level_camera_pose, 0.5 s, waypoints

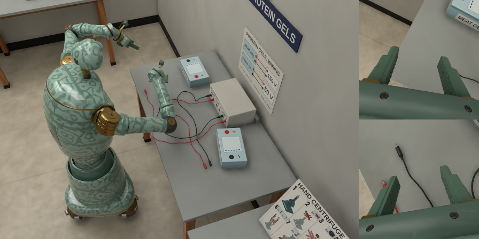R -132 1373 1478, 4 77 64, 100 0 -5, 62. L -293 1261 1677, 56 74 37, 54 0 -84, 60. Base. Camera 1495, -1 76 65, 100 1 0
R467843620504577564600500495062 L427815669556574537554500416060 B500500500

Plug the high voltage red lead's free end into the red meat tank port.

R445858616481577561595500530062
